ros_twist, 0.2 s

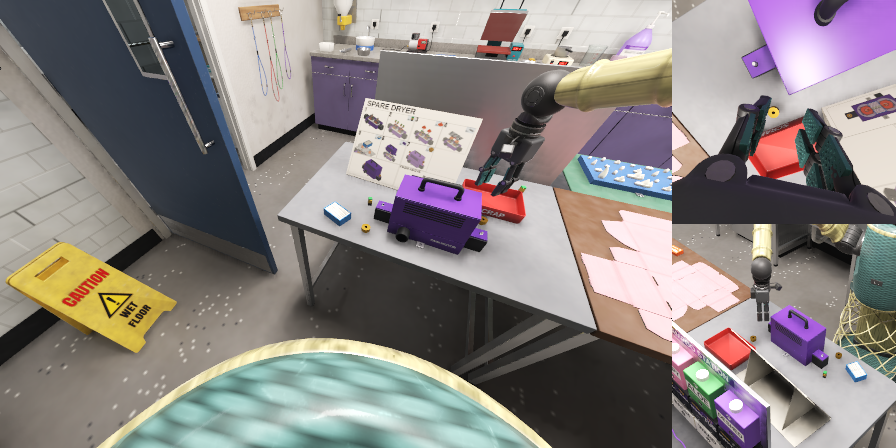R 731 -332 975, 0 0 -100, 82 58 0, 44. Base. Camera 129 14 1362, 68 13 -73, 18 -98 0

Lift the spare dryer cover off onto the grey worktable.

twist: {linear: {x: -0.048, y: 0.146, z: 0.172}, angular: {x: 0.00, y: 0.03, z: -0.92}}
gripper: {position: 0.044}
cmd_vel: {linear: {x: 0.000, y: 0.000}, angular: {z: 0.00}}
